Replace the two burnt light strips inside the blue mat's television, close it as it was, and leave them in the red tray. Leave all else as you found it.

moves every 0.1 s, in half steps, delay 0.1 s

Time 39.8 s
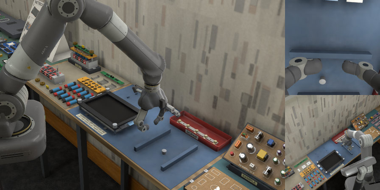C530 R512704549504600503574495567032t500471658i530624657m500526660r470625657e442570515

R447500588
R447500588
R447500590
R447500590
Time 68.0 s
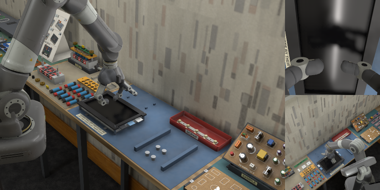C530 R469704593500600500574500567028t500473657i530621660m500524660r470621660e426567535

Rt500499501i500503497m500501501r500503497
Rt500488508m500512508
Rt500458515i500504496m500542515r500504496
Rt500427506i500503496m500573507r500503496
Rt500422492i500499499m500578493r500499499
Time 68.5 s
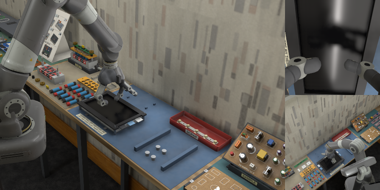C530 R469704593500600500574500567073t500452670i530620661m500549673r470620661e426567535

Rt500443485i500499499m500555486r500499499
Ri500501497m500526488r500501497
Rt500486491i500501497m500509494r500501497
Ri500503495r500503495
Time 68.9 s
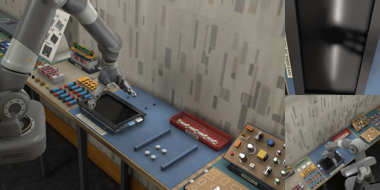C530 R469704593500600500574500567152t500387660i530617664m500615663r470617664e426567535

Ri500502497r500502497
R500502500t500502503i500496501m500496502r500496501
R500508500t500501502i500499501m500499501r500499501
R500514500t500500501i500499500m500499500r500499500
